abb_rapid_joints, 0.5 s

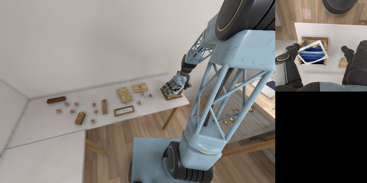R joints 5 19 -8 122 3 40 -121, 574 -113 172, -1 -1 -100, -27 96 -1, 140, tips 0 -83 176, 30 122 160, 0 81 179, -30 125 157. Torso joints 560. Camera 16 205 825, 63 2 -78, 3 -100 0
MoveAbsJ [4.9,19.2,-8.3,121.7,3.2,39.8,-121.2], vmax, fine, tool0;
g_MoveTo 140.3;
Set_thumb [0.0,-83.1,175.9];
Set_index [30.3,121.9,159.5];
Set_middle [0.0,80.6,178.5];
Set_ring [-30.3,124.7,156.8];
Set_torso [559.6];

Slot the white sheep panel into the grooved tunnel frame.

MoveAbsJ [5.4,21.5,-7.8,122.5,3.6,36.7,-121.5], vmax, fine, tool0;
g_MoveTo 140.2;
Set_thumb [0.0,-83.7,175.5];
Set_index [30.3,125.5,155.9];
Set_ring [-30.3,125.5,156.4];
